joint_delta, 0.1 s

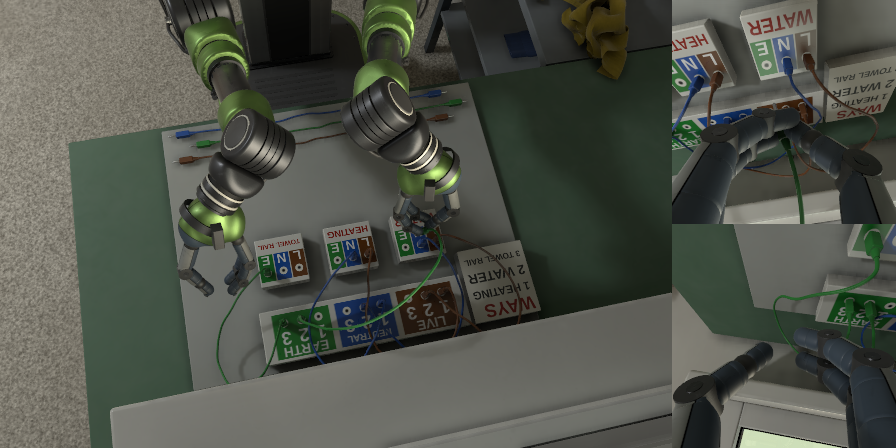R joints -11 25 93 126 84 94, 727 -225 167, 59 -13 -80, -8 97 -21, 18, tips 0 -18 146, 12 17 147, -12 17 147. L joints -21 30 89 130 97 86, 691 106 159, 39 3 -92, 24 96 14, 0, tips 0 9 145, 12 3 142, -12 -10 145. Torso joints 547. Base. Camera 899 -115 992, -27 9 -96, 20 98 4

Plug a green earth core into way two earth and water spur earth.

R506497506502498494501t500500500i500500500m500500500 L462471468429495647500t500488495i500502499m500521489 B500500500
